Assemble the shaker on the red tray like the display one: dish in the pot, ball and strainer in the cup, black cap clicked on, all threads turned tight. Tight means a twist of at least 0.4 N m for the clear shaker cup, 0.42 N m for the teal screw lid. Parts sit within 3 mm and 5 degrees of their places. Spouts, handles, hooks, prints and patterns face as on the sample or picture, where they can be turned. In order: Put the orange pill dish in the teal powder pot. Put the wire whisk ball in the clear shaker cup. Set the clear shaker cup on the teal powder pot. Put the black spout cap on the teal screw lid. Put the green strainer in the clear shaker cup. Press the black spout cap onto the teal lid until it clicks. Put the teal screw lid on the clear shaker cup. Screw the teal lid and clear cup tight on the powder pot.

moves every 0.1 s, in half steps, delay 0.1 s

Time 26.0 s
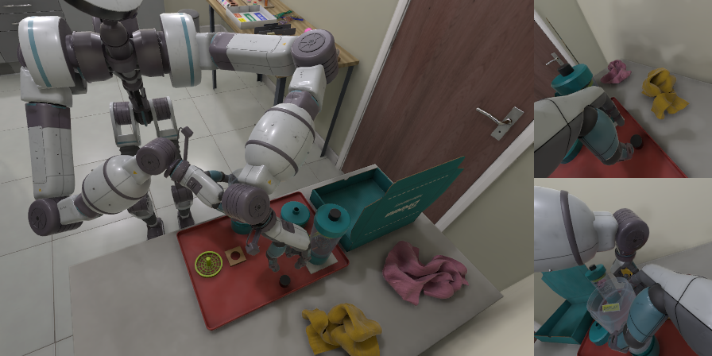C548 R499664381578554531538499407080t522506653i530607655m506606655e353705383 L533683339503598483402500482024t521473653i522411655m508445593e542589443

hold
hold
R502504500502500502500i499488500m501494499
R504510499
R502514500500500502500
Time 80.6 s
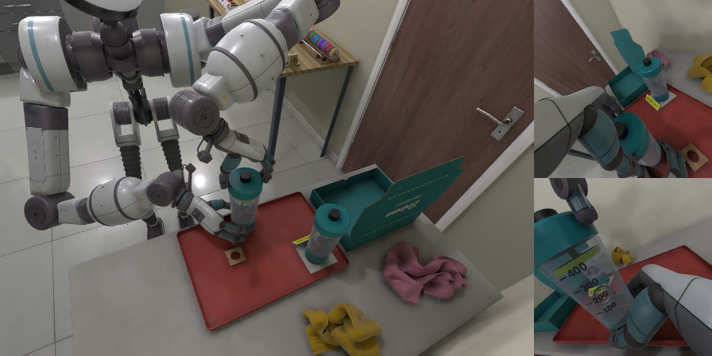C548 R499696381580550532537500407071t521509653i529600655m506600654e339716395 L501648383500600500405500468093t521501653i529385655m506389654e535556461

L500500502500526500500t500480501i500513501m500505500
L500500502500548500500t500477500i500515500m500507499
L498500502498576500500i500515500
L499500504498596500500i500515500m501508499e552538590
L499500506498604500500
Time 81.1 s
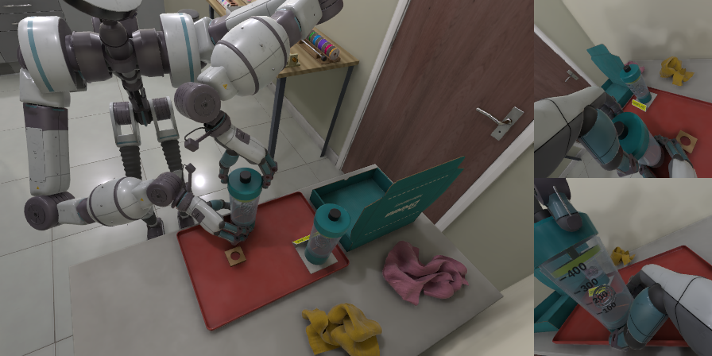C548 R499696381581550532537500407071t521509653i529600655m506600654e339716395 L501649383500600500400500509089t522497653i530387654m505389654e539558468

L501500506498600502500
Rt503538495 L501500504498596502500
L501500504498594502500e550588610
L501500504498592502500
L501500504501590504500
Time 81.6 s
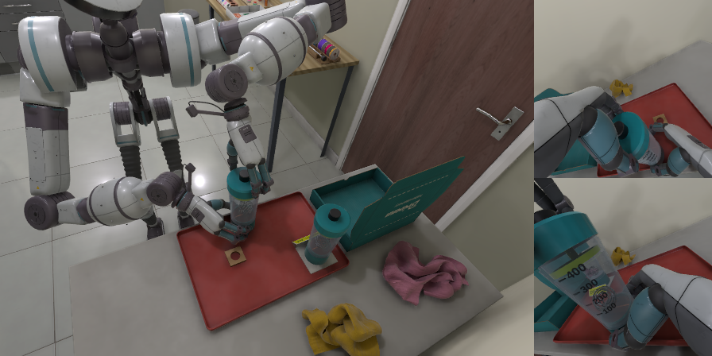C548 R499695381581550532537500407071t521509653i530600655m506600654e339716395 L501649384501600500442501581089t522497654i530387654m506389654e553573494

L503500504501588504500
L502498502501582504500
L502498502501578504500
L500498502501576504500
L502498502503574504500
